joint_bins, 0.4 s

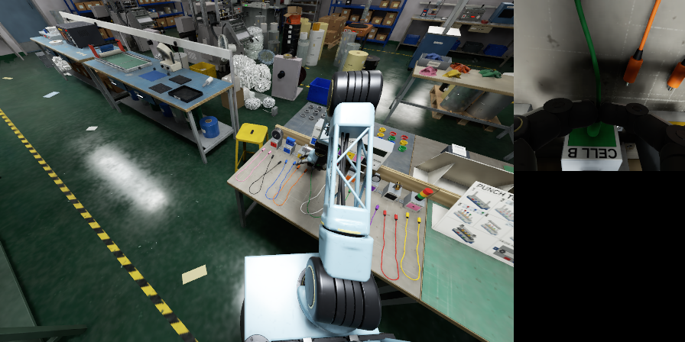R joints 10 50 -9 101 18 16 -88, 772 -219 42, 24 -10 -97, 56 83 5, 0, tips 0 -14 158, 30 107 170, 0 9 160, -30 106 170. Torso joints 544. Base. Camera 17 200 902, 65 -3 -76, -5 -100 0

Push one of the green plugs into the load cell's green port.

128 129 128 125 128 130 128 0 128 131 127 128 128 128 128 125 127 128 127 128 128 128 128 128
